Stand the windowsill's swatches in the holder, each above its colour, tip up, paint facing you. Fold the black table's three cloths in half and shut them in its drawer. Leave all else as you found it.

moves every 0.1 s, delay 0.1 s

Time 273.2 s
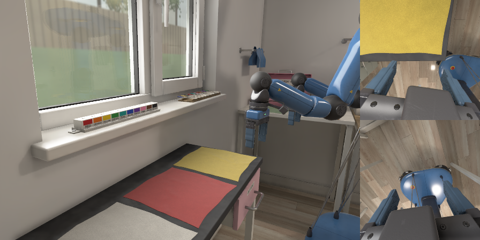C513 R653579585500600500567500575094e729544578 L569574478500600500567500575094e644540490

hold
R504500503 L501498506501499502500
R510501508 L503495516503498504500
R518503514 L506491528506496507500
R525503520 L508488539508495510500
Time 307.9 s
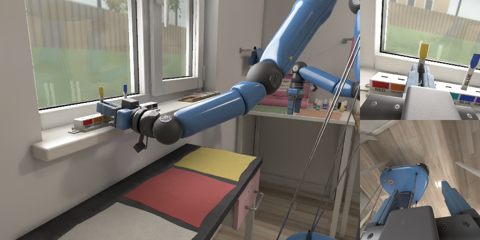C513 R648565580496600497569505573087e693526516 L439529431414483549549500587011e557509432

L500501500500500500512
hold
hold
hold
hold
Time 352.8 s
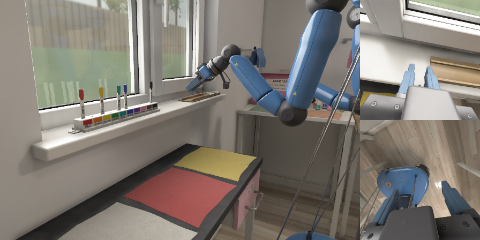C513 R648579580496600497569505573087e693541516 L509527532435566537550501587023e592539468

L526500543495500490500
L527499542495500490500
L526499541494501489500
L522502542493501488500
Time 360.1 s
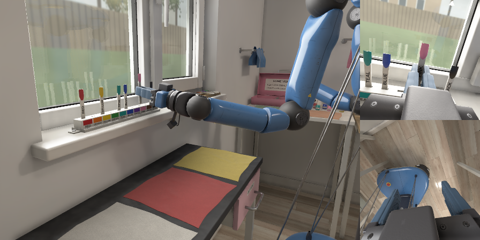C513 R648580580496600497569505573087e693541516 L460522467415483549550500587011e589540451

hold
hold
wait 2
L501500501
L501501501
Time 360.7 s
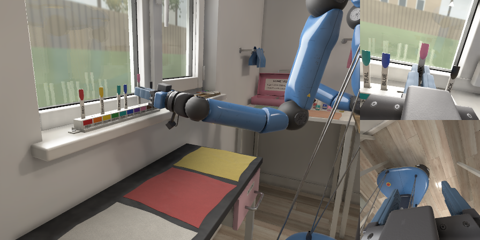C513 R648580580496600497569505573087e693541516 L460522468415483549550500587011e589540451

L500502500
L500502500
L500502500
L500503500
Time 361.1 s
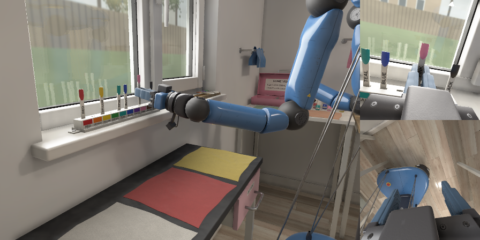C513 R648580580496600497569505573087e693541516 L460523468415483549550500587011e589540451

L500503500
L500503500
L501504500
L501505500
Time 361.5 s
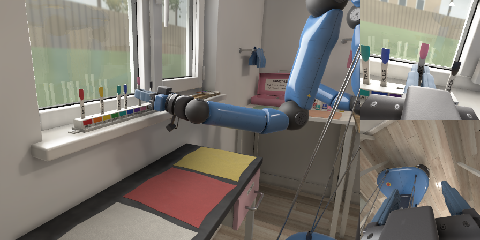C513 R648580580496600497569505573087e693541516 L460524468415483549550500587011e589540451

L500505500
L500505500
L500504500
L500504500
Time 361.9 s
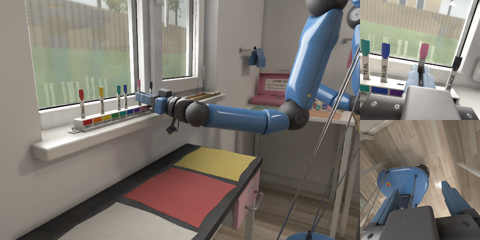C513 R648580580496600497569505573087e693541516 L460527468415483549550500587011e589540452

L500504500
L500505500
L500505500
L500503500
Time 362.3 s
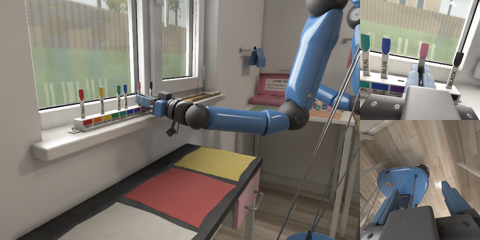C513 R648580580496600497569505573087e693541516 L460529468415483549550500587011e589540452

hold
hold
L500500500500500500512
hold
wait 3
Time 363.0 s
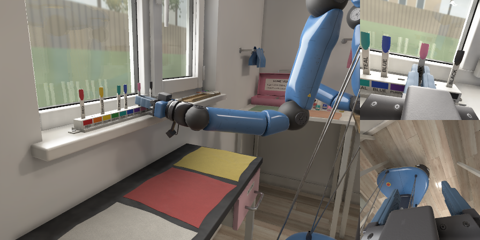C513 R648580580496600497569505573087e693541516 L460529468415483549550500587023e589540452

hold
hold
hold
hold
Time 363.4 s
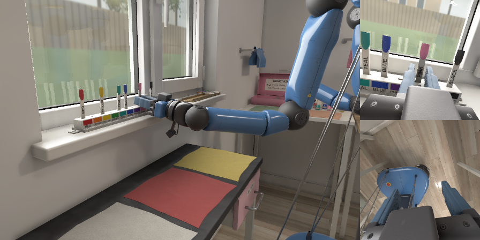C513 R648580580496600497569505573087e693541516 L460529468415483549550500587023e589540452

L507497496
L514495492499500499500
L519494491499500498500
L522493493499500498500
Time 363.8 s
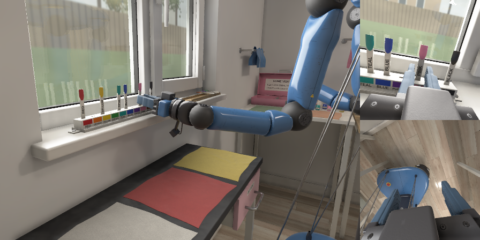C513 R648580580496600497569505573087e693541516 L465528465414485549550500587023e594541452

L521495507497500495500
L519498522495500492500
L520499534494500491500
L523500541494500489500
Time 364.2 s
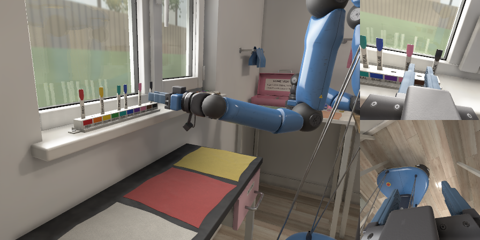C513 R648579580496600497569505573087e693541516 L474527473413497550550500587023e604542454

L525500543493500488500
L525500543493501488500
L525500543493501488500
L525501543493500488500
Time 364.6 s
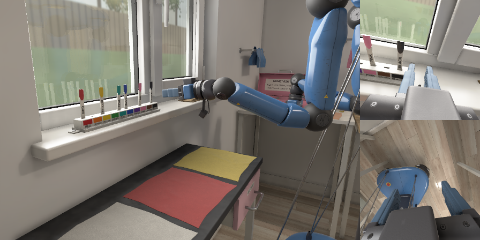C513 R648580580496600497569505573087e693541516 L486526493415518549550500586023e610542454

L525501543493500487500
L525501543493500487500
L525500543493500488500
L526500543493500488500
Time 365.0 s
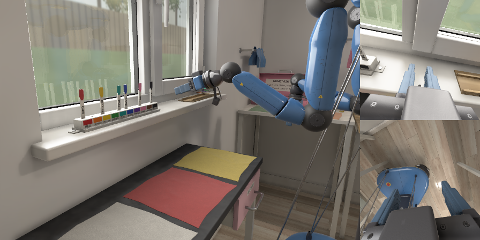C513 R648580580496600497569505573087e693541516 L497527512420539546550500587023e607542454

L526500542493500487500
L526500543493500487500
L526499543493500488500
L526499543492501488500
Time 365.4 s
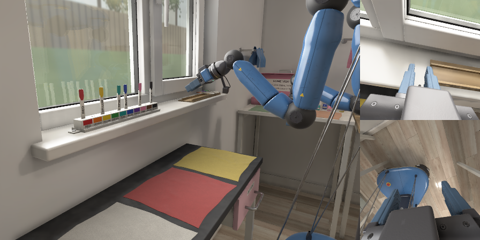C513 R648579580496600497569505573087e693541516 L509526531429558540549500587023e597541464

L527500543492501487500
L527500543493500487500
L527499542493500487500
L527499542493501487500
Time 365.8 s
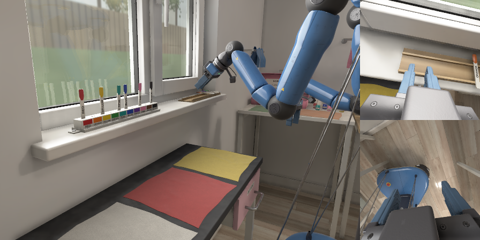C513 R648580580496600497569505573087e693541516 L521526551442575533549500587023e588535482

L524501543493501487500
L520504544492500486500
L514507543492500485500
L510509542492501485500
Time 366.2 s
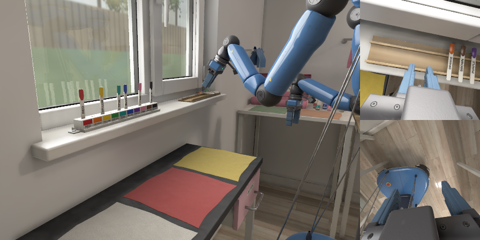C513 R648580580496600497569505573087e693541516 L529528570459588523549500587023e582525501

L507509538493501487500
L506508533494500488500
L504507524495500490500
L502507515497500493500
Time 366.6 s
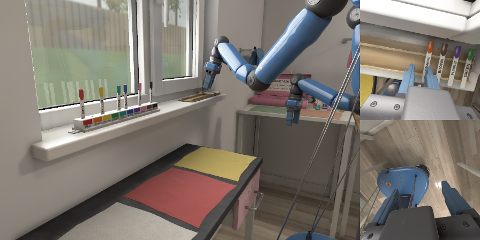C513 R648580580496600497569505573087e693541516 L532532585476596513550501587023e577513514

L500509508498500496500
L499510504499500497500
L499510502499500497500
L498511501499500498500
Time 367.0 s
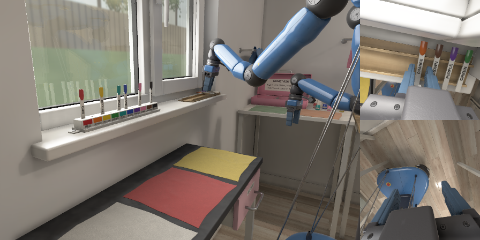C513 R648580580496600497569505573087e693541516 L532536587482598510550500587023e576510516

L498510501499500498500
L499509500499500498500
L500505500
hold
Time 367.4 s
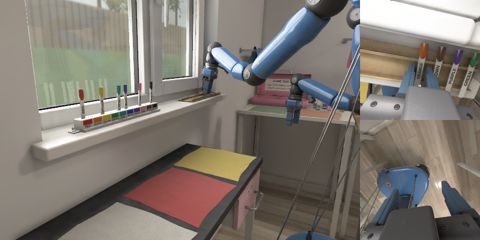C513 R648580580496600497569505573087e693541516 L532540588484598508550500587023e575510516

hold
L500500499500500500497
L500500500500500500497
L500500500
L500500500500500500497
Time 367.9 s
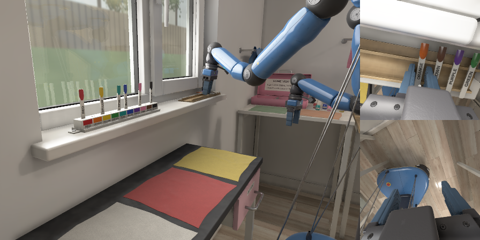C513 R648580580496600497569505573087e693541516 L532540588484598509550500587020e575510516

L500500500500500500497
L500499500500500500497
L500499500500500500497
L500500499500500500497
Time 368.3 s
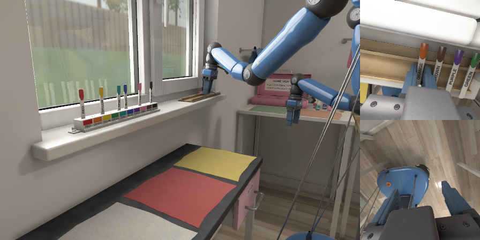C513 R648580580496600497569505573087e693541516 L532540588485598509550500587014e575510516

L500500499500500500497
L500500500500500500497
L500499500500500500497
hold
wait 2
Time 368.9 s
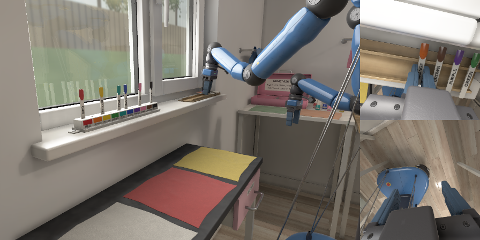C513 R648580580496600497569505573087e693541516 L532540587485598508550500587011e575510516

L501492500501501502500
L502485498503501504500
L503483494504500505500
L503484490504500507500
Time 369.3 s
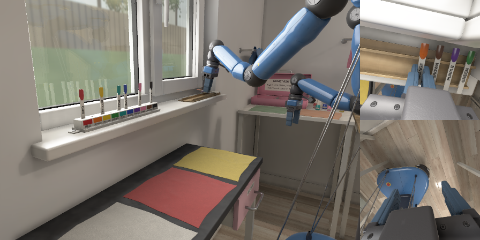C513 R648580580496600497569505573087e693541516 L532535586480597512550500586011e577512514

L503485484505500510500
L503487478507500512500
L504487473508500513500
L502486469508500514500
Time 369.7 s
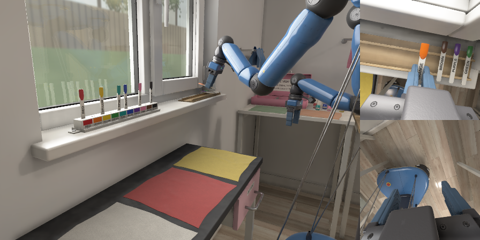C513 R648580580496600497569505573087e693541516 L534529577463590522550499586011e583522505

L494489464507500513500
L485493460506500511500
L479496457505499509500
L476498456504499508500
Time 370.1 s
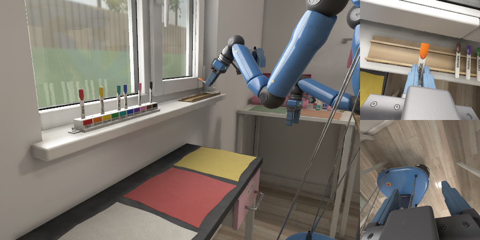C513 R648580580496600497569505573087e693541516 L529525560448580531550500586011e587532490

L475499457504500508500
L475498457505500508500
L476497456505500508500
L476498456504500508500
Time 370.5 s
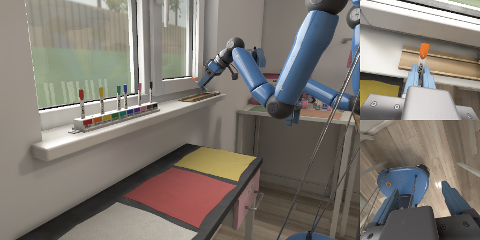C513 R648580580496600497569505573087e693541516 L518524540439571536551499586011e590538474

L476498457504499509500
L476498457505499509500
L476498456505500508500
L476497456504500508500
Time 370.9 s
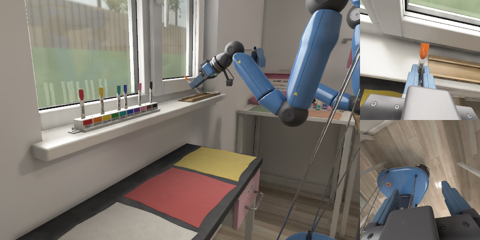C513 R648580580496600497569505573087e693541516 L507523521431560541551500586011e596541462

L476497456504500509500
L476497456505499509500
L476497456505499508500
L476498457504500508500
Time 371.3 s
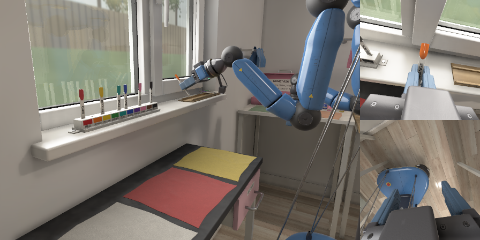C513 R648580580496600497569505573087e693541516 L496522501424547544550500586011e602542456

L475498457504500508500
L474498457505499508500
L473498458505499508500
L473499459504500507500
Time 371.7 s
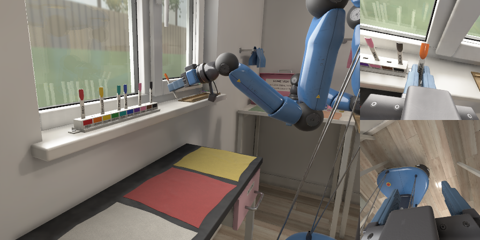C513 R648580580496600497569505573087e693541516 L485521482419534547550500586011e601541454

L473498459504500507500
L472498458504499507500
L472498458504499507500
L473498458504500508500
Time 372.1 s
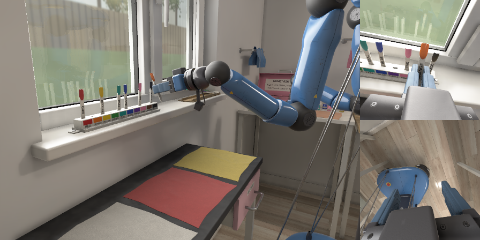C513 R648580580496600497569505573087e693541516 L472521463416522549550500586011e593541451

L473499459504500508500
L473498458504499507500
L473498458504499507500
L473498459504500507500
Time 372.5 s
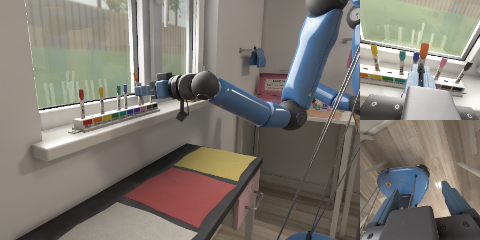C513 R648580580496600497569505573087e693541516 L460520444414509550550500586011e582538444

L473498459504500507500
L474498459504500507500
L475499461504499507500
L477499466504499506500
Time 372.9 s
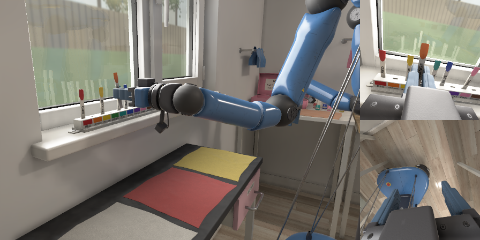C513 R648579580496600497569505573087e693541516 L449519426414496550550500586011e569531434

L479501478503499505500
L480502490503500505500
L481504502503500504500
L482505508502499504500
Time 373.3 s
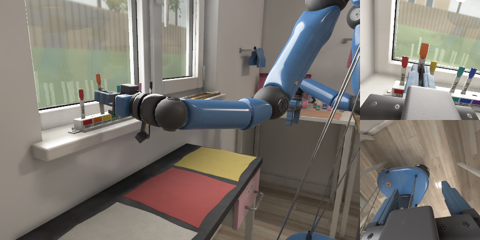C513 R648579579496600497569505573087e693541516 L439520421414487550550500586011e560525429

L486505509501499503500
L489503506501500502500
L494502503
L499500501
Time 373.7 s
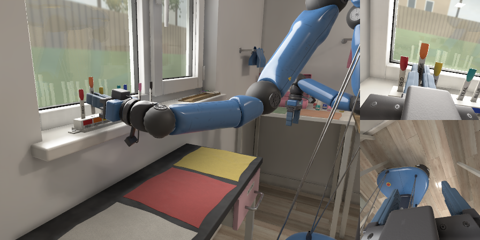C513 R648580580496600497569505573087e693541516 L434522423415483549550501587011e556522429

hold
hold
hold
hold
L500501500
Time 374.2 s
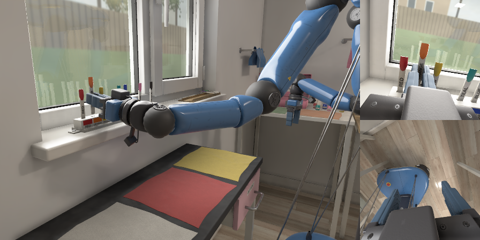C513 R648580580496600497569505573087e693541516 L435522424415483549550500587011e556522429

L500502500
L501502500
L501502500
L500503500
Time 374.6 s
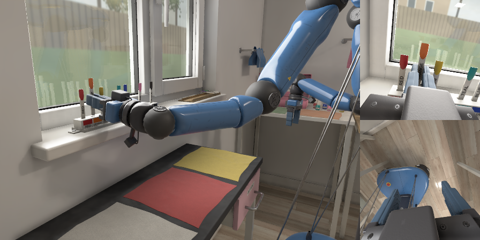C513 R648580580496600497569505573087e693541516 L435523424415483549550500587011e556522429

L500503500500500501500
L500502500
L500503500
L500504500
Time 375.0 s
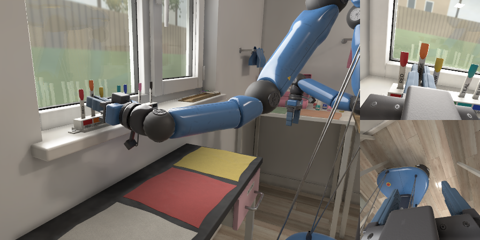C513 R648579580496600497569505573087e693541516 L435524424415482549550501587011e556522429

L500504500
L500504500
L500505500
L500505500
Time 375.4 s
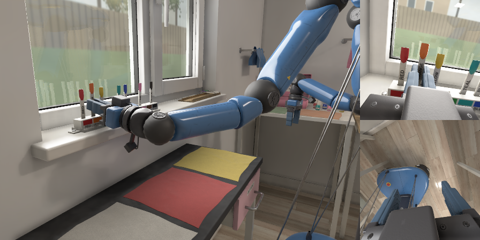C513 R648580580496600497569505573087e693541516 L435527424415482549550501587011e555521429

L500504500
L500504500
L500504500
L500504500
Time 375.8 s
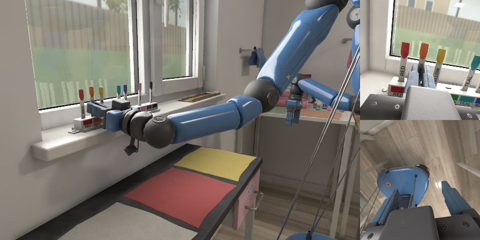C513 R648580580496600497569505573087e693541516 L435529424415482549550501587011e555521429

L500504500
hold
hold
L501501500500500499512
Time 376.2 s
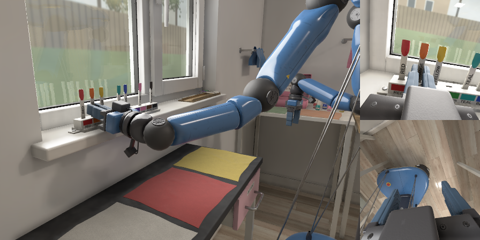C513 R648580580496600497569505573087e693541516 L435529424415482549550501587011e554520429

hold
L500501500
hold
hold
